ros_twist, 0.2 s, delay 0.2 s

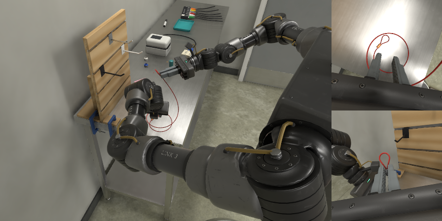R 599 -144 1103, 55 81 -20, 83 -56 0, 7. L 584 -83 927, 26 -43 -87, -86 -51 0, 24. Base. Camera 110 523 1652, 42 -61 -67, -80 -60 3

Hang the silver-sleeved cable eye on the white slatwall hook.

right_twist: {linear: {x: 0.000, y: 0.000, z: 0.000}, angular: {x: 0.00, y: 0.00, z: 0.00}}
right_gripper: {position: 0.000}
left_twist: {linear: {x: 0.001, y: -0.003, z: -0.002}, angular: {x: 0.02, y: 0.02, z: 0.00}}
left_gripper: {position: 0.024}
cmd_vel: {linear: {x: 0.000, y: 0.000}, angular: {z: 0.00}}
